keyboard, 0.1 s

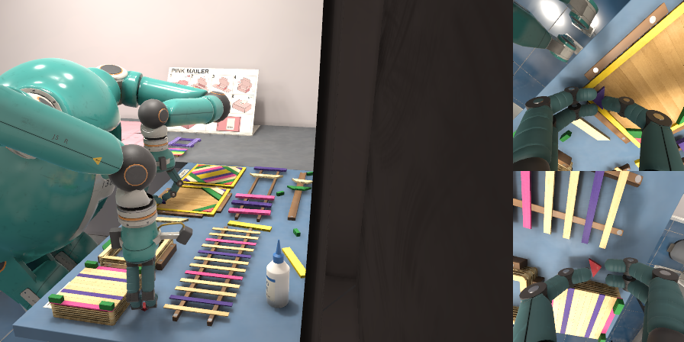R -185 446 590, 1 100 0, 12 0 -99, 17, tips 0 -18 129, 12 16 131, -12 16 130. L -251 451 996, 0 100 1, 82 0 57, 5, tips 0 13 130, 12 -10 131, -12 -8 130. Base. Camera 1272, 0 34 94, 100 0 0

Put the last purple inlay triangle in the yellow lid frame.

L> f2 e1 x5
